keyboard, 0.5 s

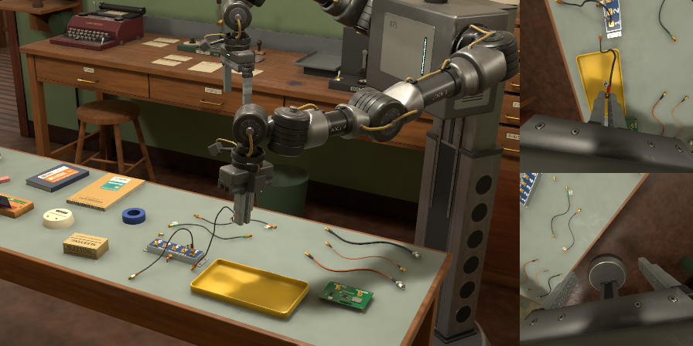R -51 553 1794, 0 100 0, -45 0 90, 110. L -25 689 1344, -7 100 -3, 75 7 66, 7. Camera 849, 1 40 92, 100 -2 0

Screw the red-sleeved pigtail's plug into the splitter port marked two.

R> r4 L> d1 r3 x3
